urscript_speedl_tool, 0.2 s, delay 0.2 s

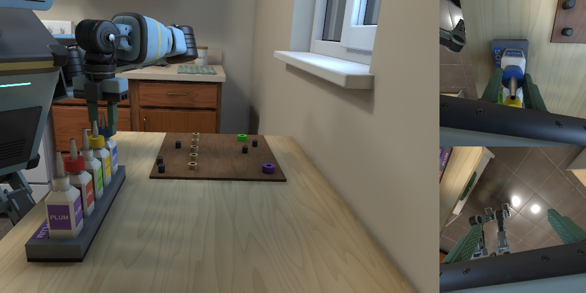R -540 112 454, 0 100 0, -60 0 -80, 110. L -264 232 778, -1 100 1, 98 1 -17, 32. Base. Camera 1153, 1 32 95, 100 -4 0

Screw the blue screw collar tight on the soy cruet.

speedl(in_tool([0.000, 0.000, 0.000, 0.00, 0.00, 0.00]), a=5) # right
rq_move(0) # right
speedl(in_tool([-0.002, -0.003, 0.001, 0.00, 0.00, 2.22]), a=5) # left
rq_move(211) # left
set_base([0.000, 0.000, 0.00])
